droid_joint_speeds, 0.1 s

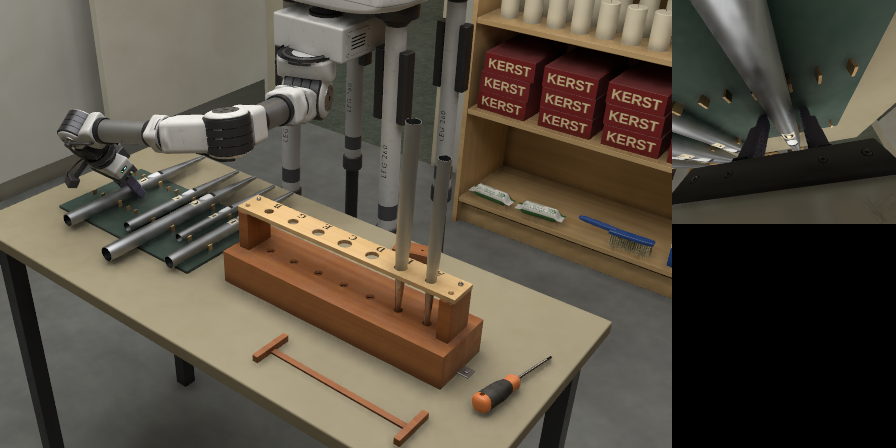R joints -21 99 98 101 51 88 -75, 569 -249 27, -53 0 -85, -1 -100 0, 42. Torso joints 519. Base. Camera 1604 1139 933, -68 -52 -51, -62 79 1

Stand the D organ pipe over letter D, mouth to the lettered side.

[0.00, 0.00, 0.00, 0.00, 0.00, 0.00, 0.00, 0.80, 0.000, 0.000, 0.000, 0.00]
